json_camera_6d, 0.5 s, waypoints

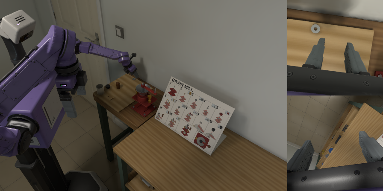R -214 21 715, 1 75 66, 7 -66 75, 94. L -68 -156 1670, 33 48 82, 69 47 -55, 42. Base. Camera 1085, -1 -75 -66
{"right": {"position": [-0.214, 0.021, 0.715], "rotation": [-0.998, -0.038, 0.055, 0.067, -0.656, 0.752], "gripper": 0.094}, "left": {"position": [-0.068, -0.156, 1.670], "rotation": [0.648, -0.741, 0.174, 0.688, 0.473, -0.550], "gripper": 0.042}, "base": [0.000, 0.000, 0.000]}

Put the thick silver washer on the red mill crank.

{"right": {"position": [-0.214, 0.022, 0.714], "rotation": [-0.998, -0.038, 0.055, 0.067, -0.656, 0.752], "gripper": 0.094}, "left": {"position": [-0.093, -0.171, 1.733], "rotation": [0.671, -0.732, 0.121, 0.647, 0.498, -0.577], "gripper": 0.046}, "base": [0.000, 0.000, 0.001]}
